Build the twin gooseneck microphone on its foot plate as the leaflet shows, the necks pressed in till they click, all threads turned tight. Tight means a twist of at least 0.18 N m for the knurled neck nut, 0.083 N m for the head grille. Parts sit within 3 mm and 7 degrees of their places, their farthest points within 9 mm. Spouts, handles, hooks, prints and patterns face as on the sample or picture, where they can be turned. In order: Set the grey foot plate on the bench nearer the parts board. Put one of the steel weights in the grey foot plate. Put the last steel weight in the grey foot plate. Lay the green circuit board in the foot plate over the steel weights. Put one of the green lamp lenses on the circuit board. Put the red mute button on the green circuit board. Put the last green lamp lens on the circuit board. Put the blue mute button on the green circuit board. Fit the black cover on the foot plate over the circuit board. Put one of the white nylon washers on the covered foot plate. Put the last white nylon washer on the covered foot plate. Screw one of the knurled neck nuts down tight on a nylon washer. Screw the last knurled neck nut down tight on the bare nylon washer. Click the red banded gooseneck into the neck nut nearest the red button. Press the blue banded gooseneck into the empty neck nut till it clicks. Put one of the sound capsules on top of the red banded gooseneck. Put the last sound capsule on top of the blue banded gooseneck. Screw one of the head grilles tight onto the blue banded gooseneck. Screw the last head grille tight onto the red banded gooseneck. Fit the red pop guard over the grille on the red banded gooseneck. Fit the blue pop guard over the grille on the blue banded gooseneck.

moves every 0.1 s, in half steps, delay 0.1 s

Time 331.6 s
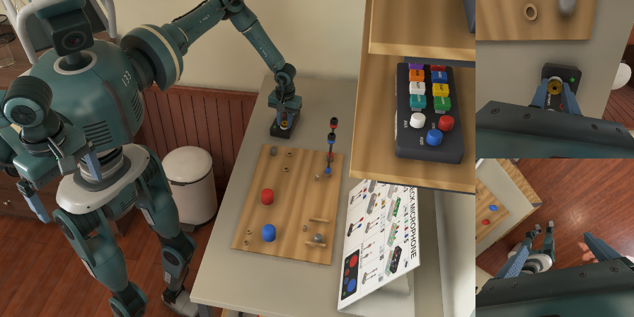C545 R415660389500600500440500420110e341620385 L529781573500600500424500565027e484667588

L497504500500624500500
L497504500500624500500
L497504500500622500500
L497504503500622500500
L497504503500624500500
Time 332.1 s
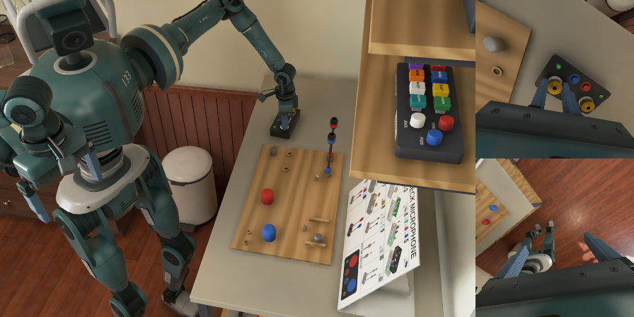C545 R415660389500600500440500420110e341620385 L529781574500600500524500597027e484667588

L499504501501624501500
L499504501501624501500
L499504501500622500500
L499504501500622500500
L499504501500624500500
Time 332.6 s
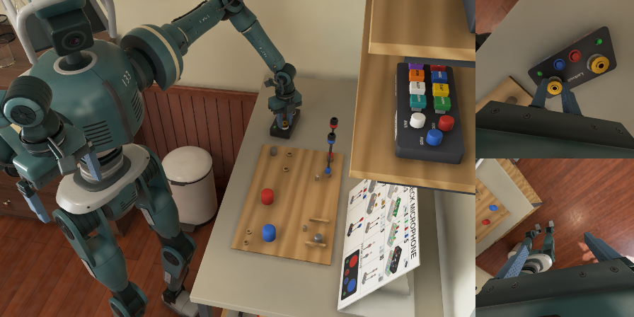C545 R415660389500600500440500420110e341620385 L529781574500600500598500522027e484668588

L499506501500624500500
L499506501500622500500
L499506501500622500500
L499506501500624500500
L499506501500624500500
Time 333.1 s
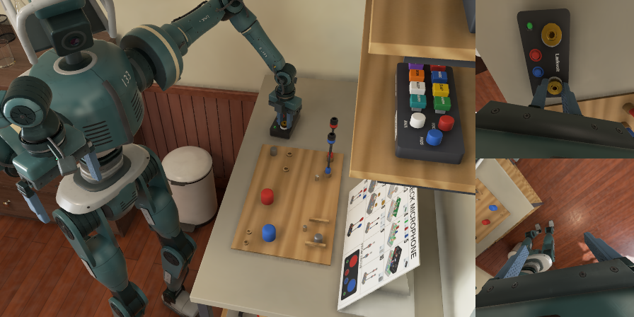C545 R415660389500600500440500420110e341620385 L529781574500600500563500422027e484668588

L499506501500620500500
L499506501500606500500
L499504501500584500510
L499502501500550500500
L500500500
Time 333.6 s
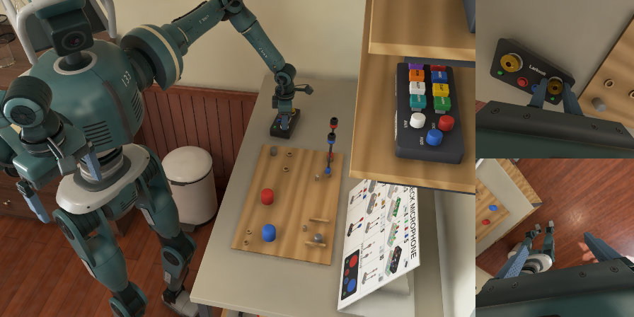C545 R415660389500600500440500420110e341621385 L529781574500600500485500401037e484668588

hold
L500496500501494499500
L500496500500468500500
L501496501500436500500
L501498501500406500500
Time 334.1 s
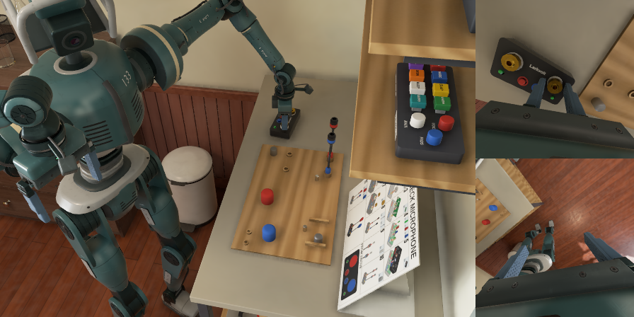C545 R415660389500600500440500420110e341620385 L529780574500600500507500400037e484667588

L499498501500388500500
L500500500500378500500
L500500500500376500500
L499500501500376500500
L499498501500378500500
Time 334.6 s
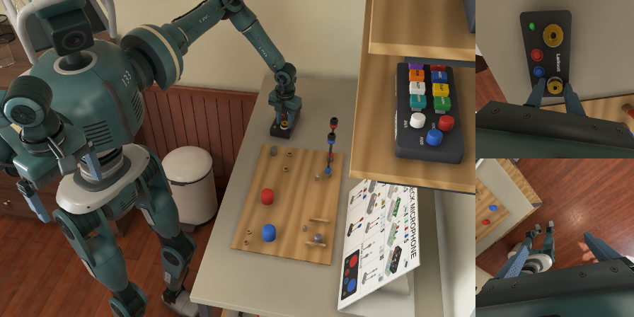C545 R415660389500600500440500420110e341620385 L529780574500600500591500459037e484667588

L499500499499378499500
L499500499499378499500
L500500500500376500500
L500498500500376500500
L499500499500378500500e497504503
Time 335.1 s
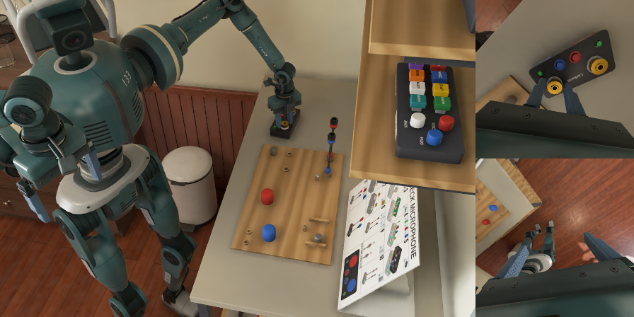C545 R415660389500600500440500420110e341620385 L529780574500600500577500564037e484666588

L499500499500378500500
L501500499500376500500
L500500500500376500500
L500500500500378500500
L500500500500378500500
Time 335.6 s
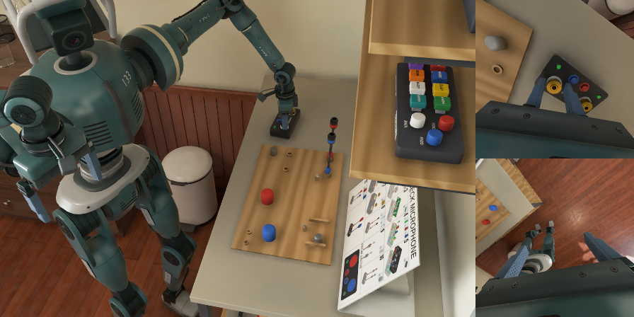C545 R415660389500600500440500420110e341621385 L529780574500600500477500597037e484666588

L500500500500376500500
L501498499500376500500
L501498499500378500500
L500500500500378500500
L500500500500376500500
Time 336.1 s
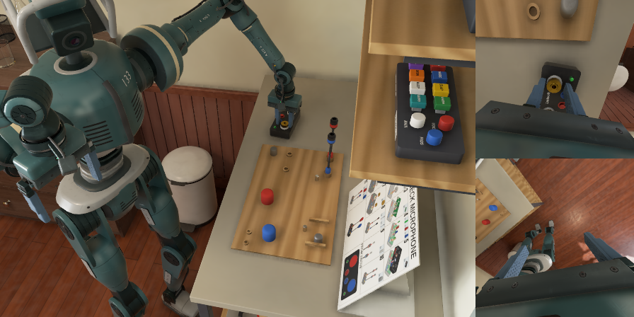C545 R415660389500600500440500420110e341621385 L529780574500600500402500522037e484666587

L501500499500380500500
L501500499500394500500
L500500500500416500477
L501498501500450500500
hold
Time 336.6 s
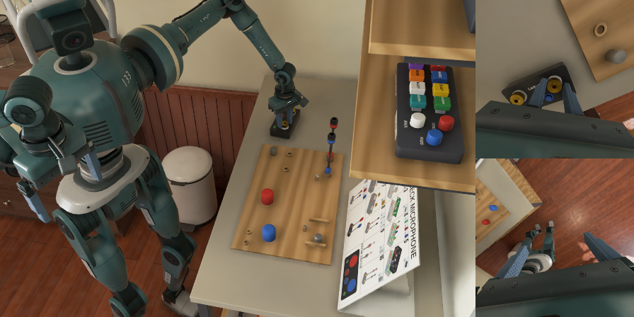C545 R415660389500600500440500420110e341621385 L529780574500600500418500443028e485666587

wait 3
L500500500
hold
hold
L499500501500532500500
L499500501500566500500
L499500501500596500500
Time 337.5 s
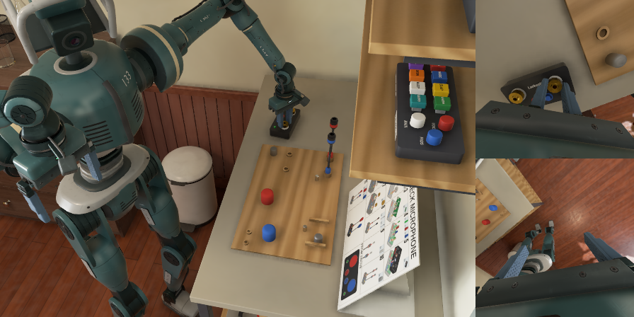C545 R415660389500600500440500420110e341621385 L529780574500600500411500455027e485666587

L497500500500612500500
L497500500500622500500
L497500500500624500500
L497500500500622500500
L499500501500622500500
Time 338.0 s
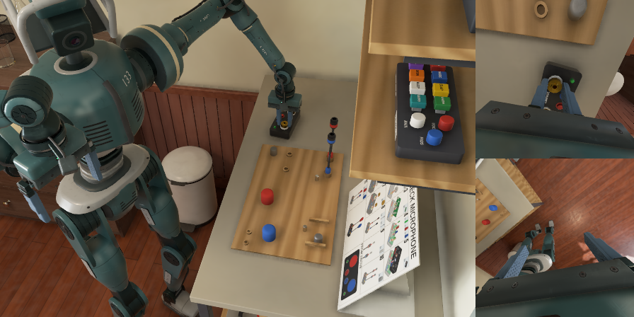C545 R415660389500600500440500420110e341621385 L529780574500600499416500554027e484666587

L499500501501624499500
L499500501501624499500
L499500501500622500500
L499500501501622501500
L499500501501624501500
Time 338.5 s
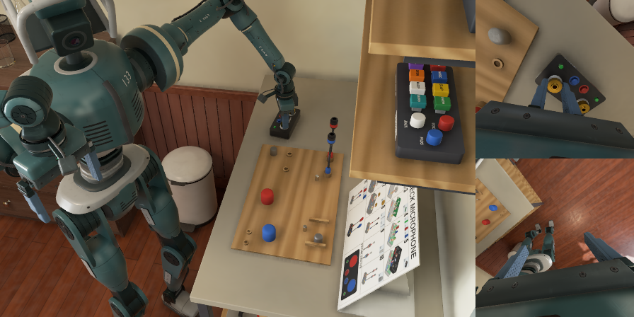C545 R415660389500600500440500420110e341621385 L529780574500600500511500599027e484666588

L499500501501624501500
L500500503500624500500
L500500503500624500500
L500500503501622499500
L500500503501622499500
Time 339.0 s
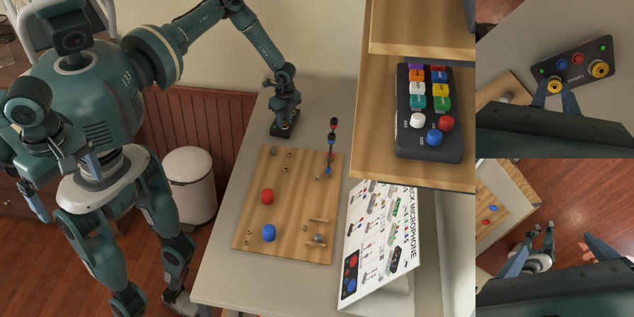C545 R415660389500600500440500420110e341621385 L529780574500600499594500533027e484667588

L500500503501624499500
L500500503501624499500
L501500501501624499500
L501500501500622500500
L501500501500622500500
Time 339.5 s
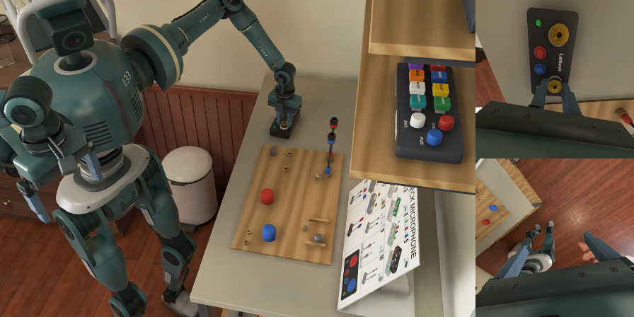C545 R415660389500600500440500420110e341621385 L529780574500600500571500430027e484667588

L501500501501620499500
L501500501501606499500
L501500501500586500510
L501500501500550500500
L500500500500518500500
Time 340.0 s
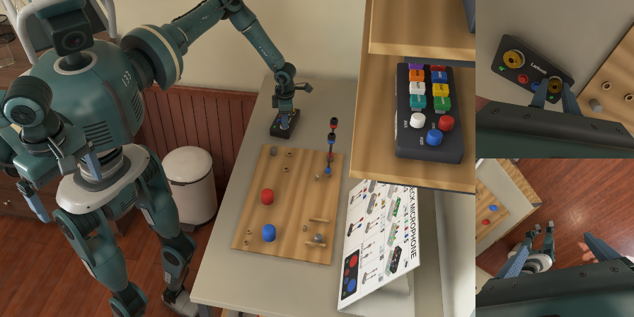C545 R415660389500600500440500420110e341621385 L529780574500600500487500401036e483667588

hold
hold
hold
L501500499500494500500
L500500500500468500500
L500500500500436500500
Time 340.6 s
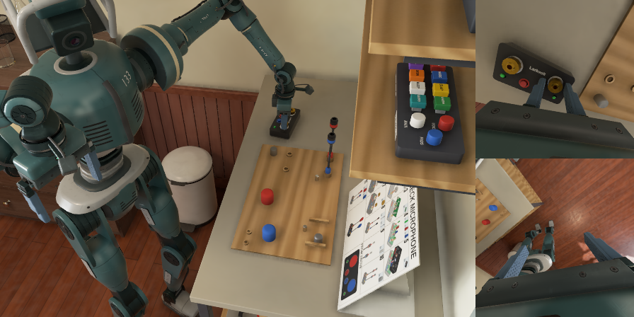C545 R415660389500600500440500420110e341621385 L529780574500600500488500401037e484667588

L500500500500406500500
L500500500500388500500
L500500500500378500500
L499500501500376500500
L499500501500376500500
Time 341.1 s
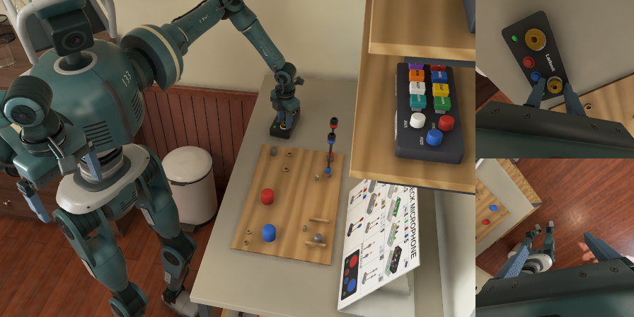C545 R415660389500600500440500420110e341621385 L529780574500600500573500431037e484667588

L500500500500378500500
L500500500501378499500
L499500501501378499500e497502503
L500500500499376499500
L500500497499376499500
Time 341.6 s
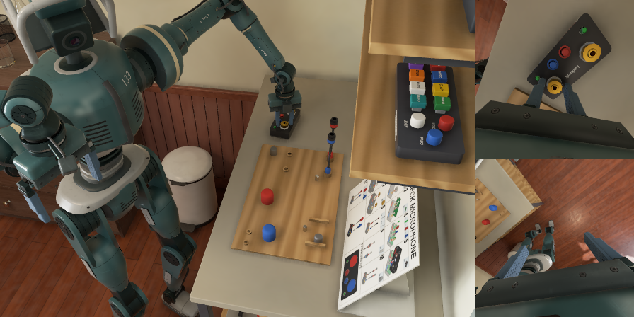C545 R415660389500600500440500420110e341620385 L529780574500600500594500535037e484667588

L499500499500378500500
L499500499500378500500
L499500499500376500500
L500500500500376500500
L500500500500378500500
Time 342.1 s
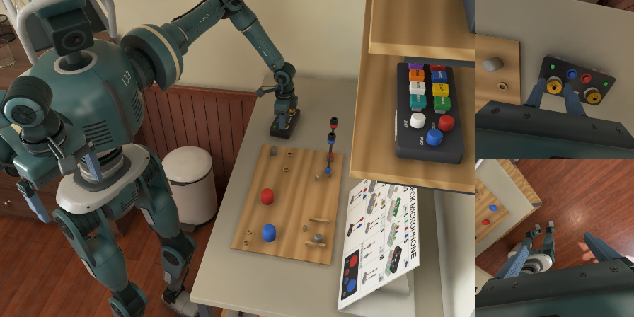C545 R415660389500600500440500420110e341620385 L529780574500600500509500600037e484666588

L500500500500378500500
L501500499500376500500
L501500499500376500500
L500500500500378500500
L500500500500378500500
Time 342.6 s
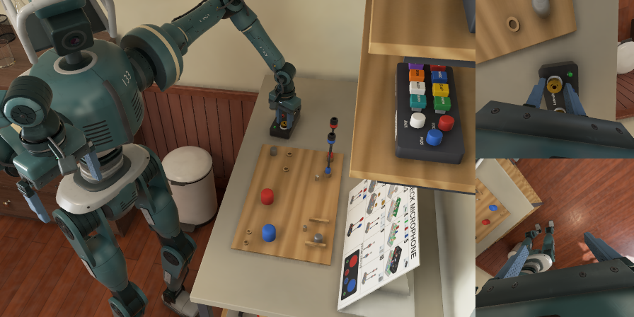C545 R415660389500600500440500420110e341620385 L529780574500600500415500552037e484666588

L501500499500376500500
L503500500500380500500
L501500501500394500500
L500500500500416500477
L500500500500450500500
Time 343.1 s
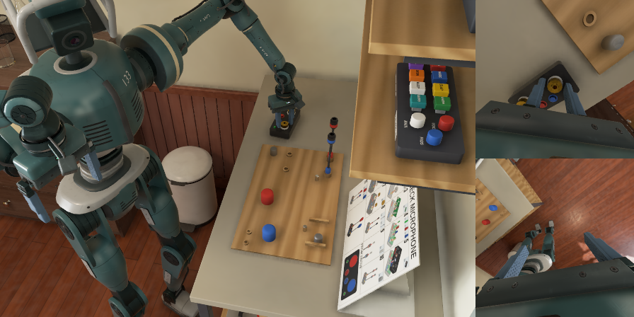C545 R415660389500600500440500420110e341620385 L529780574500600500412500453037e485666587

hold
hold
hold
hold
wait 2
L500500500500532500500
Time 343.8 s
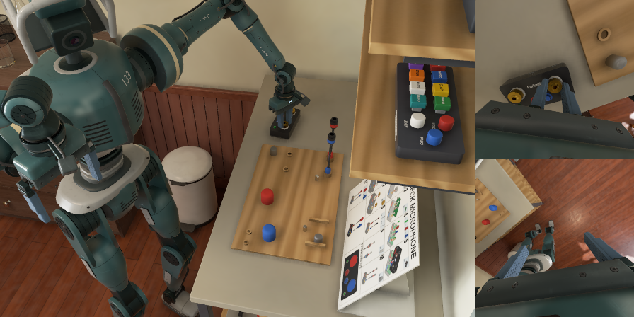C545 R415660389500600500440500420110e341620385 L529780573500600500419500441027e485666587

L500500500500568500500
L500500500500596500500
L499500501500612500500
L499500501500620500500
L499500501500622500500
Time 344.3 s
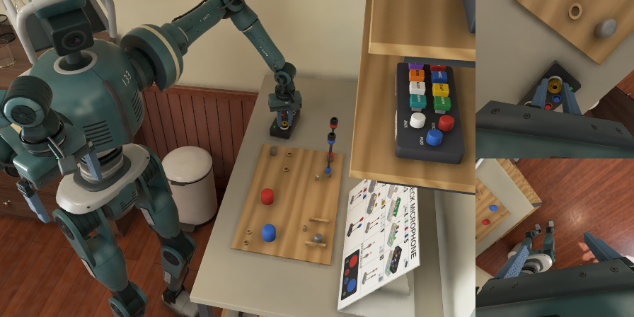C545 R415660389500600500440500420110e341620385 L529780573500600500401500511027e485666587

L499500501500624500500
L499500501500624500500
L499500501500624500500
L499500501500622500500
L499500501500622500500
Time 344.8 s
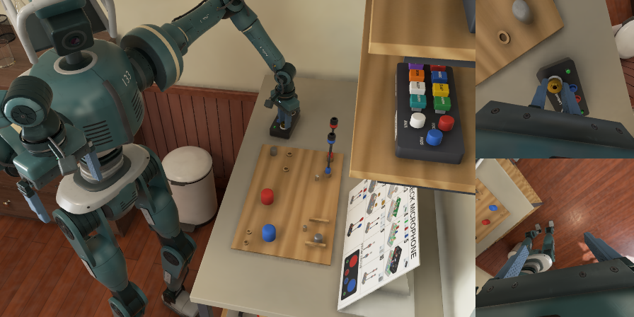C545 R415660389500600500440500420110e341620385 L529780574500600500467500594027e484666588

L499500501500624500500
L499500501500624500500
L500500503500624500500
L500500503500624500500
L500500503500622500500
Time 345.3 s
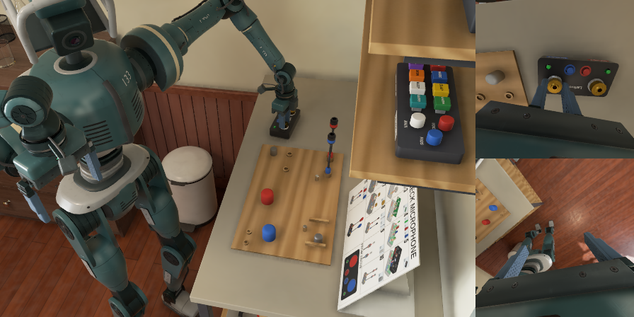C545 R415660389500600500440500420110e341620385 L529780574500600500570500571027e484667588

L500500503500622500500
L500500503500624500500
L500500503500624500500
L500500503500624500500
L501500501501622499500
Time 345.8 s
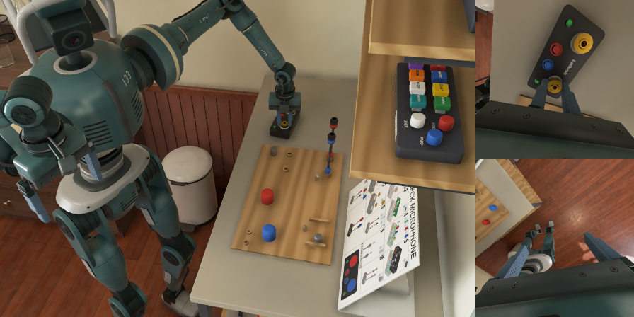C545 R415660389500600500440500420110e341620385 L529780574500600499595500468027e484667588

L501500501501622499500
L501500501500624500500
L501500501500620500500
L501500501500606500500
L501500501501584499510
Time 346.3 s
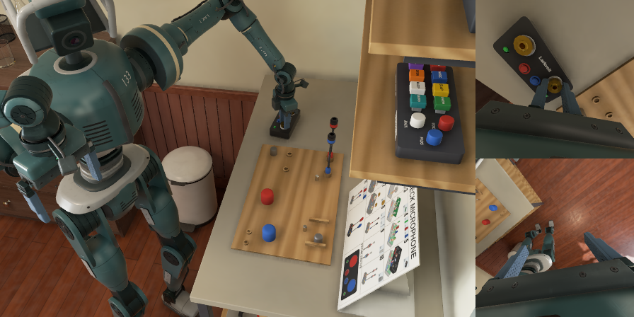C545 R415660389500600500440500420110e341620385 L529780574500600500515500401027e484667588

L501500501501550499500
L500500500
hold
hold
hold
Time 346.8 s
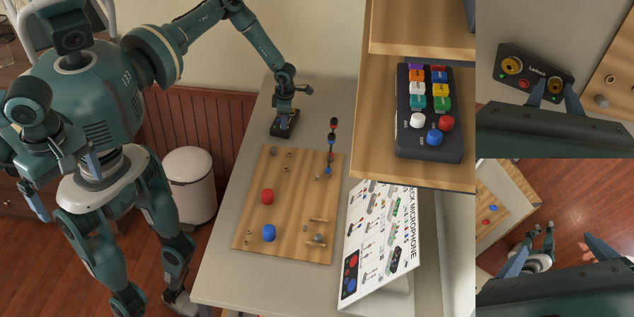C545 R415660389500600500440500420110e341620385 L529780574500600500485500401037e484667588

L500500500500496500500
L500500500500470500500
L500500500500440500500
L500500500500412500500
L500500500500394500500
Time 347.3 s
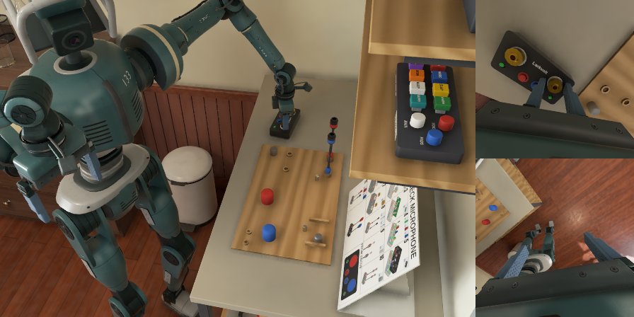C545 R415660389500600500440500420110e341620385 L529780574500600500523500403037e484667588

L499500501500388500500
L499500501499386499500
L500500500499386499500
L500500500500384500500
L500500500500384500500e499502501
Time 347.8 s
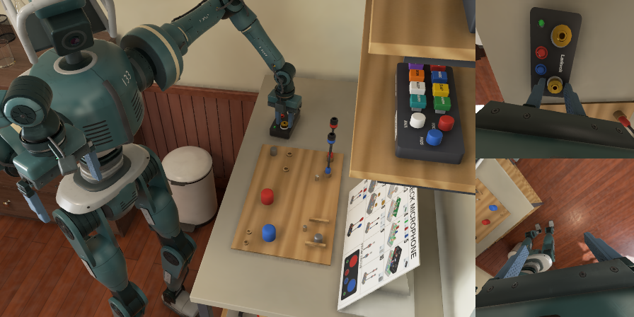C545 R415660389500600500440500420110e341620385 L529780574500600500596500470037e484667588

L500500500500386500500
L499500499500386500500
L497500500500386500500
L499500499499386499500
L500500500499384499500
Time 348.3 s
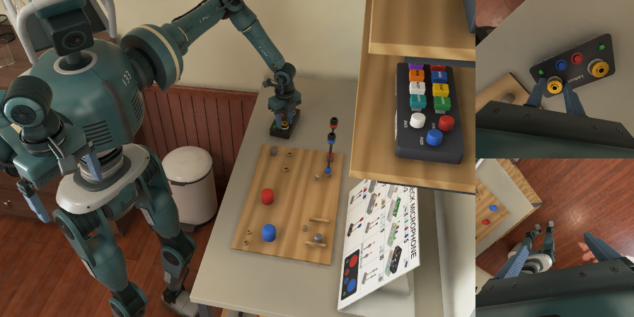C545 R415660389500600500440500420110e341620385 L529780574500600500574500567037e484667588

L500500500500384500500
L500500500500386500500
L500500500500386500500
L500500500500386500500
L501500499500386500500
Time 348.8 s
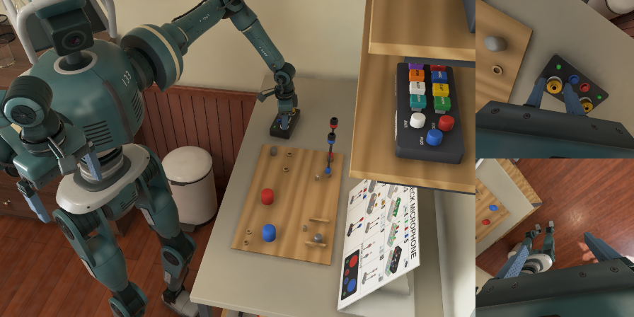C545 R415660389500600500440500420110e341620385 L529780574500600500479500598037e484666588

L501500499500386500500
L501500499500384500500
L500500500500388500500
L500500500500402500500
L500500500500422500477e497504503
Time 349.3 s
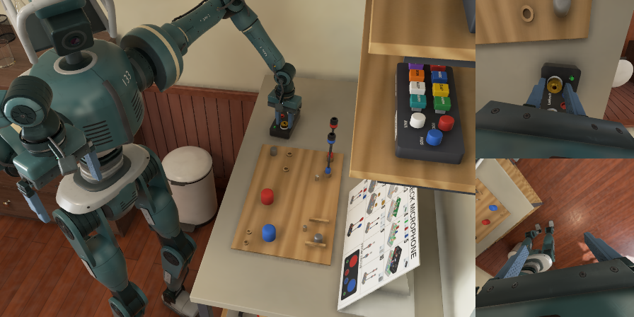C545 R415660389500600500440500420110e341620385 L529780573500600500407500536037e485666587

L500500500500454500500
L500500500500482500500
hold
hold
hold
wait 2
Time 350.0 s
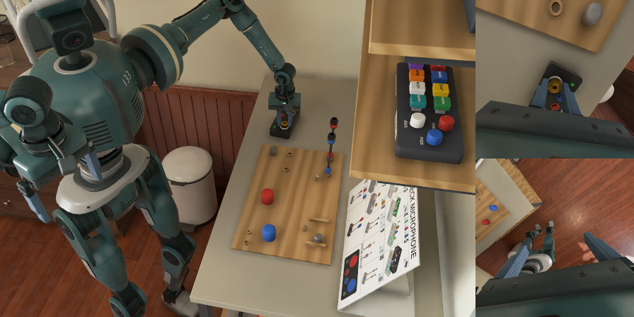C545 R415660389500600500440500420110e341620385 L529780574500600500401500515026e484666588

L500502500500532500500
L499502499500566500500
L499502499500594500500
L497504500500610500500
L497504500500616500500
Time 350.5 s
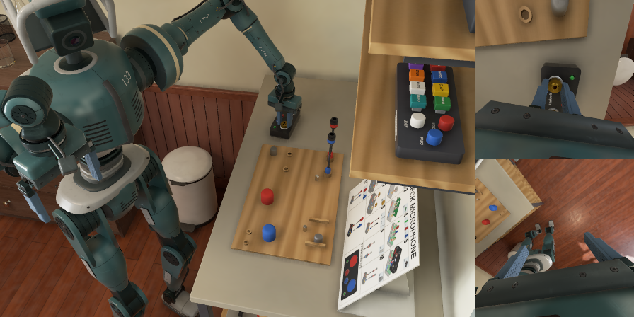C545 R415660389500600500440500420110e341620385 L529780574500600500428500570025e484667588

L497504500500618500500
L497506500501620501500
L497506500501620501500
L497508503500620500500
L497508503500616500500
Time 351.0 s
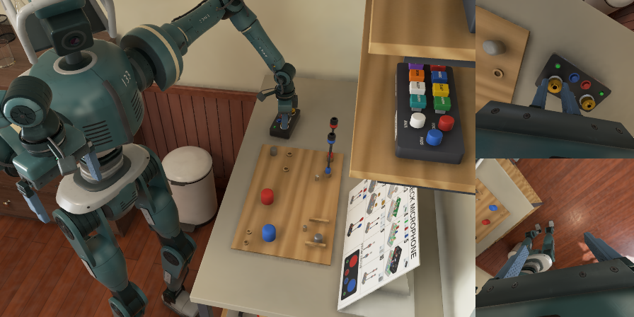C545 R415660389500600500440500420110e341620385 L529780574501600500528500596025e484667588

L497508503501602501500
L497510503501586501500
L497510503501570501500
L497510503501560501500
L499510504501564501500
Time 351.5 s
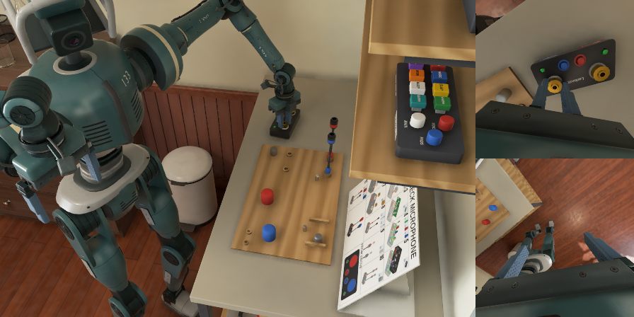C545 R414660389500600500440500420110e341620385 L529780574501600500586500551025e484667588

L499508504501574501500
L499508504501578501500
L500508503501580501500
L500508503501580501500
L500508503500580500500
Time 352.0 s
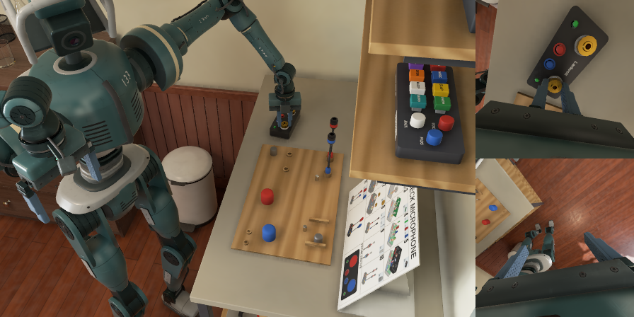C545 R414660389500600500440500420110e341620385 L529780574500600500599500484025e484667588

L500508503500582500500
L500508503501582501500
L500508503501582501500
L500502500500478500500
hold
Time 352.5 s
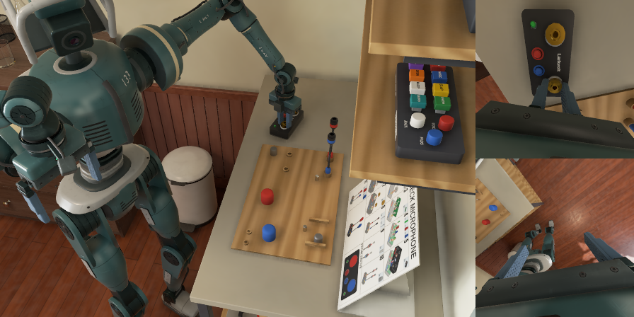C545 R415660389500600500440500420110e341620385 L529780574500600500580500440025e484667588

hold
hold
hold
L501506501500506500500
L503508503500514500500
L503510503500520500500
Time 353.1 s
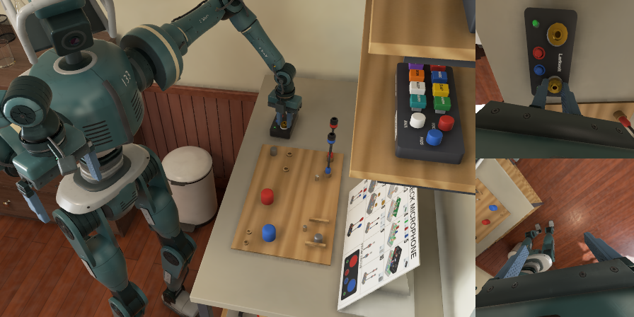C545 R414660389500600500440500420110e341620385 L529780574500600499586500449025e484668588

L503510503500522500500
L501510501500516500500
hold
hold
L501504501
L501500501500506500512
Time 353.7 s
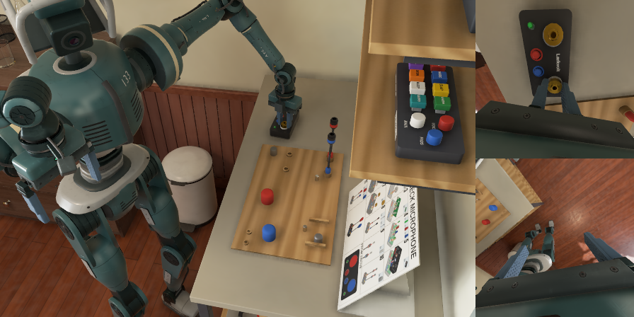C545 R414660389500600500440500420110e341620385 L529780574500600499582500442026e484668588

hold
hold
hold
L500496500
L501482499
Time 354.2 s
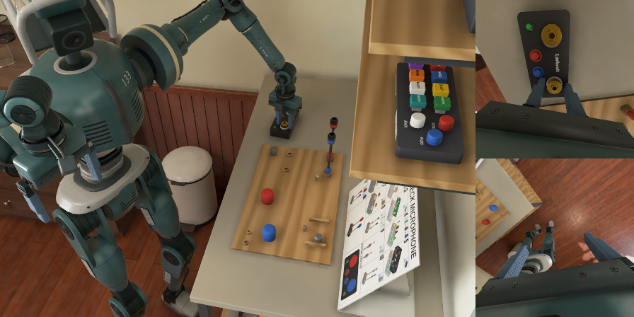C545 R415660389500600500440500420110e341620385 L529780574500600499580500440038e484667588

L504464496500500500505
L517442483
L531426469500498500500
L542420457
L546422450
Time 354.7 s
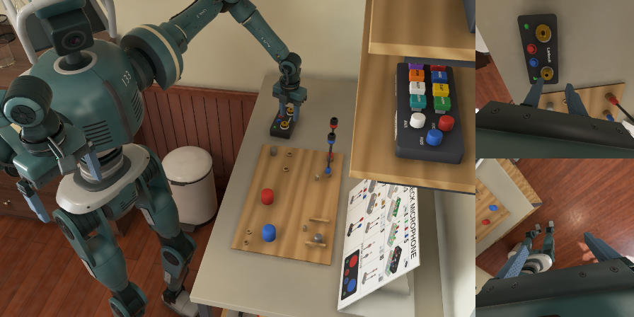C545 R415660389500600500440500420110e341620385 L535765568500600499581500441043e482660588

L553426446500498500500
L556430443
L559434440
L559440437
L560446436500498500500
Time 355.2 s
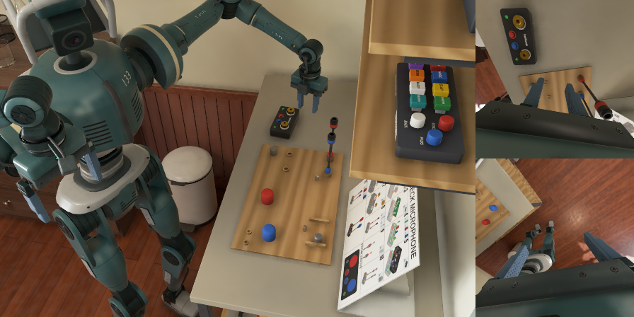C545 R415660389500600500440500420110e341620385 L549746553500600499581500442043e486671587

L565454434
L565466434500498500500
L559478435
L542496452
L525510472
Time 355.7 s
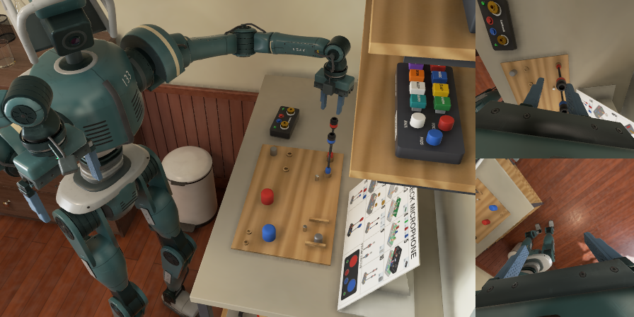C545 R415660389500600500440500420110e341620385 L564738537500600499582500443043e497694570

L511512489
hold
hold
hold
L496512496
L491526492
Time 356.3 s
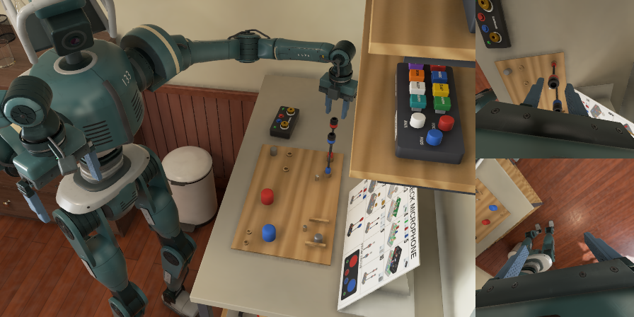C545 R415660389500600500440500420110e341620385 L566740536500600499582499443043e498695568

L493550493
L496568496
L499580499
L499580501
L499564501
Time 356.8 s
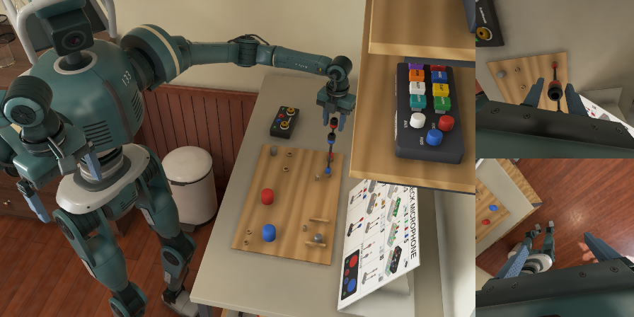C545 R415660389500600500440500420110e341620385 L564755534500600499582500443043e496700567

L500544500
L500528500
L500516500
L500508500
L500510500501500501500
